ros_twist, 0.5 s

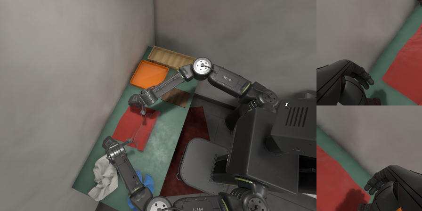R 656 -83 890, 1 0 -100, 100 1 1, 25, tips 13 21 104, 18 58 105, 4 58 105, -10 59 102, -24 60 92. L 674 165 888, 1 -1 -100, -95 31 -1, 26, tips 13 -20 104, 18 -58 105, 3 -59 106, -11 -58 102, -23 -61 92. Base. Camera 383 213 1783, 15 -36 -92, -93 -36 -1

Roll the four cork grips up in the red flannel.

right_twist: {linear: {x: 0.058, y: -0.018, z: -0.048}, angular: {x: -0.01, y: 0.02, z: -0.01}}
right_gripper: {position: 0.025}
right_thumb: {thumb_x: 0.000, thumb_y: 0.000, thumb_z: 0.000}
right_index: {index_x: 0.000, index_y: 0.000, index_z: 0.000}
right_middle: {middle_x: 0.000, middle_y: 0.000, middle_z: 0.000}
right_ring: {ring_x: 0.000, ring_y: 0.000, ring_z: 0.000}
right_little: {little_x: 0.000, little_y: 0.000, little_z: 0.000}
left_twist: {linear: {x: 0.048, y: -0.089, z: -0.046}, angular: {x: 0.01, y: 0.00, z: 0.44}}
left_gripper: {position: 0.026}
left_thumb: {thumb_x: 0.000, thumb_y: 0.000, thumb_z: 0.000}
left_index: {index_x: 0.000, index_y: 0.000, index_z: 0.000}
left_middle: {middle_x: 0.000, middle_y: 0.000, middle_z: 0.000}
left_ring: {ring_x: 0.000, ring_y: 0.000, ring_z: 0.000}
left_little: {little_x: 0.000, little_y: 0.000, little_z: 0.000}
cmd_vel: {linear: {x: 0.000, y: 0.000}, angular: {z: 0.000}}
